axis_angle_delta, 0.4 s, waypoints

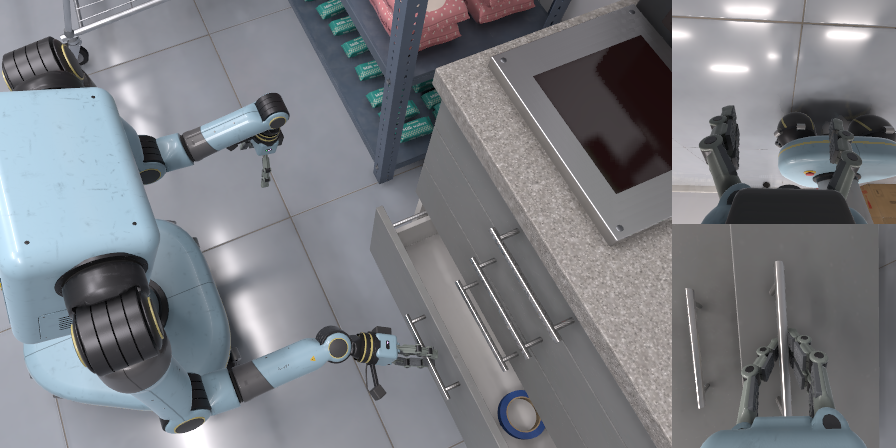R 615 -405 191, 85 -43 -31, -34 2 -94, 6. L 431 241 112, -31 0 -95, 0 -100 0, 104. Camera 333 -520 1443, 16 36 -92, 92 -40 0

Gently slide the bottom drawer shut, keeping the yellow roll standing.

right position: 7.4 0.0 0.1; rotation: -0.96 -0.11 0.26 0.8; gripper: 0.0
left position: 0.0 0.0 0.0; rotation: -0.55 0.81 0.20 0.1
